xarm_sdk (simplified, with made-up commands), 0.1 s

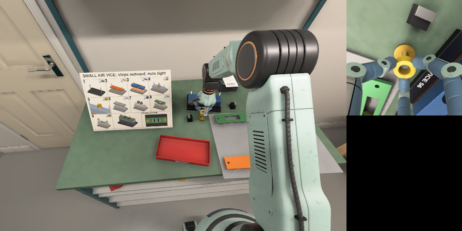R 551 -5 64, -1 -1 -100, 99 -15 -1, 27, tips 0 -21 146, 19 11 146, -19 11 146. Base. Head -5 52. Camera 44 203 700, 61 -5 -79, -9 -100 0
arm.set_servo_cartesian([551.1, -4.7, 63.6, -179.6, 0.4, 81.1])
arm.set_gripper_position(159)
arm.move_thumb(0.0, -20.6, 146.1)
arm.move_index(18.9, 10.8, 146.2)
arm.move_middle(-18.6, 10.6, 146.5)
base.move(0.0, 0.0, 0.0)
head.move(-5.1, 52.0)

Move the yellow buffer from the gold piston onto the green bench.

arm.set_servo_cartesian([536.4, -3.9, 88.3, -179.4, 0.4, 81.1])
arm.set_gripper_position(71)
arm.move_thumb(0.0, -15.2, 143.8)
arm.move_index(11.1, 6.7, 142.4)
arm.move_middle(-10.0, 5.5, 142.6)
base.move(0.0, -0.1, 0.0)
